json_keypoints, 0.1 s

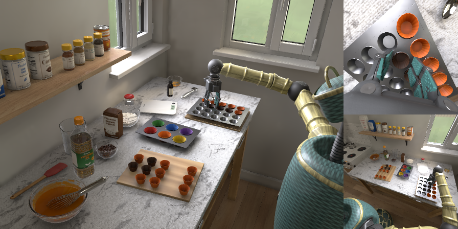R 786 -471 60, 0 0 -100, -66 -75 0, 52. Base. Camera 18 1096 913, 49 -73 -48, -82 -57 4
{"arm": {"points": [786.3, -470.4, 180.0, 809.8, -443.8, 59.8, 762.2, -497.6, 60.1]}, "base": [0.0, 0.0, 0.000]}

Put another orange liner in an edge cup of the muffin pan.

{"arm": {"points": [785.9, -470.0, 181.3, 809.7, -443.3, 61.3, 762.1, -497.2, 61.4]}, "base": [0.1, 0.0, 0.000]}
